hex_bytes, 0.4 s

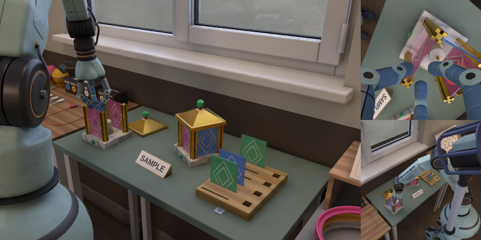R -280 398 1043, 5 100 6, 63 -8 77, 22, tips 0 -19 146, 17 10 147, -16 9 147. Base. Camera 547, 0 41 91, 100 1 0

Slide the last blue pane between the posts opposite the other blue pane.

4408857268227FA7FDD7D800800800800800800800800800800800800
